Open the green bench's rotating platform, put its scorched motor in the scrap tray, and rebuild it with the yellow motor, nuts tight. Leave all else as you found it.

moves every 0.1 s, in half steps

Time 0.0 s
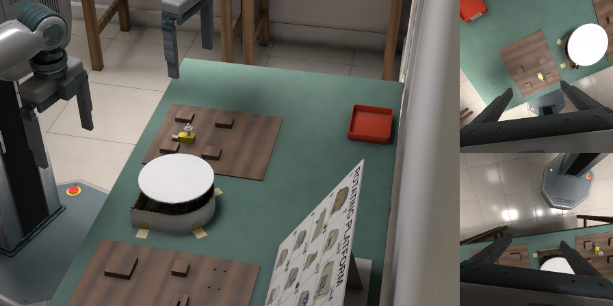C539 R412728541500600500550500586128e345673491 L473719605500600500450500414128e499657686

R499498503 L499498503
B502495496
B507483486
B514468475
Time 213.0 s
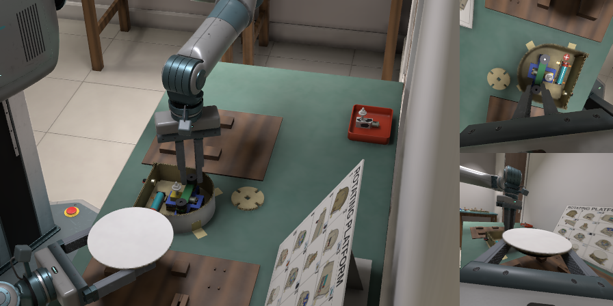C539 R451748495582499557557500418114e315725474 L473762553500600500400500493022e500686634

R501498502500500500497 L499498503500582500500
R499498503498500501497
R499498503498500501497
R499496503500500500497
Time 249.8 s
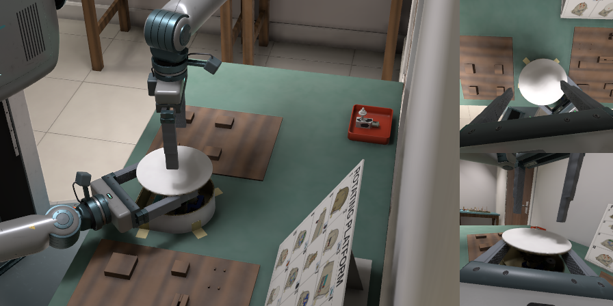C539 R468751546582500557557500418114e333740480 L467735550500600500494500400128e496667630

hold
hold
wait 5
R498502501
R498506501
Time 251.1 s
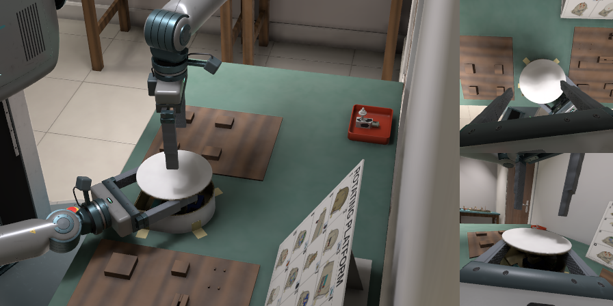C539 R468754546582500557557500418114e333742481 L467735550500600500494500400128e496667630

hold
hold
hold
R499500503
R499502503
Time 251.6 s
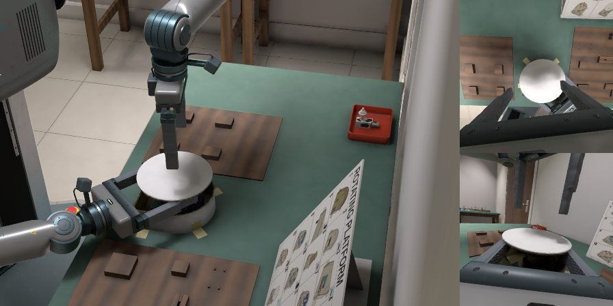C539 R468755546582500557557500418114e333743481 L467735550500600500494500400128e496667630

R499506503
R498508501
R498506501
R498504501
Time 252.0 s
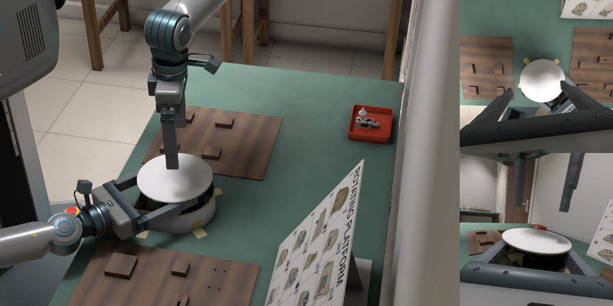C539 R468756546582500557557500418114e333743481 L467735550500600500494500400128e496667630

hold
hold
hold
R499500503500500500514
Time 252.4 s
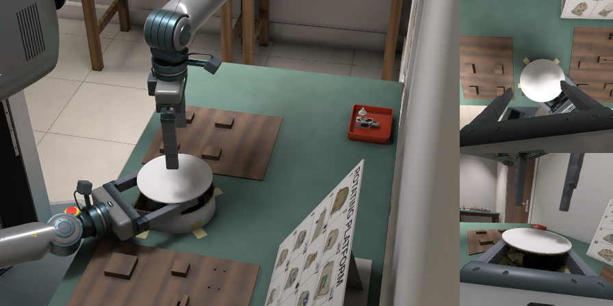C539 R468757546582500557557500418115e332744482 L467735550500600500494500400128e496667630

hold
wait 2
R498498501
R495498498
R484498493 L498498505
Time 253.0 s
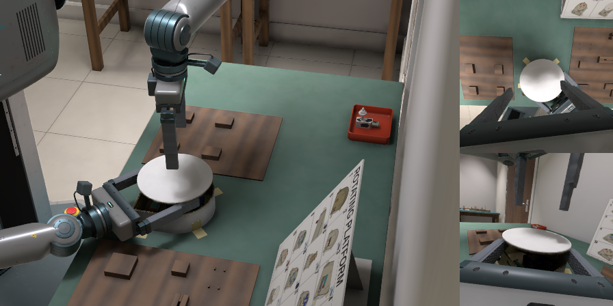C539 R468757546582500557557500418128e332744482 L467735550500600500494500400128e496667630

R470498482 L500496512
R452498472 L498490526
R437498460 L499482544
R425496450e424470487 L499476560
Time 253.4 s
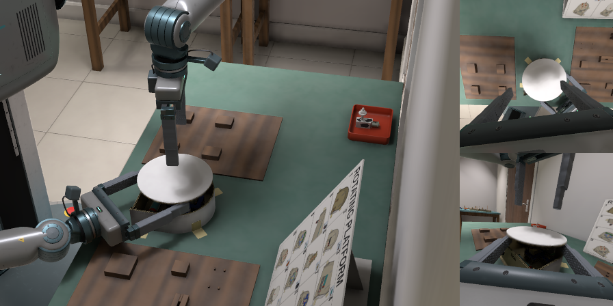C539 R461757542582500557557500418128e325742481 L467734553500600500494500400128e497666633

R417494445 L498472572
R413488443 L499472576
R411476442 L499474573
R411460442 L499476564
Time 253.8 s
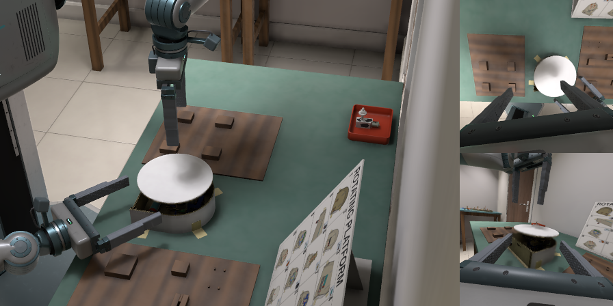C539 R448755532582500557557500418128e311736479 L467730564500600499494499400128e500664643

R412450444 L499482548
R423452451 L500488532
R444460465
R465474478
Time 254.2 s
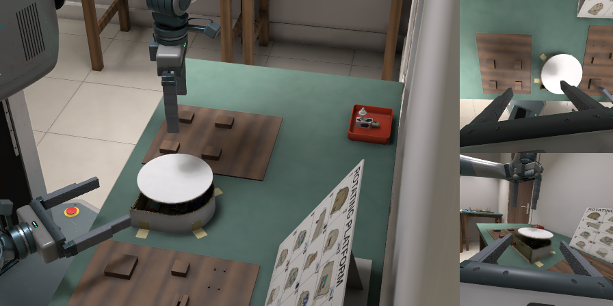C539 R435748524582500557557500418128e297727478 L467728570500600499494499400128e501663648

hold
hold
hold
hold
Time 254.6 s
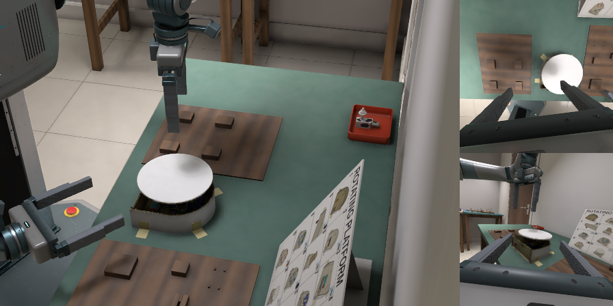C539 R433747522582500557557500418128e295725478 L467728570500600500494500400128e501663648

hold
hold
R499498503
hold
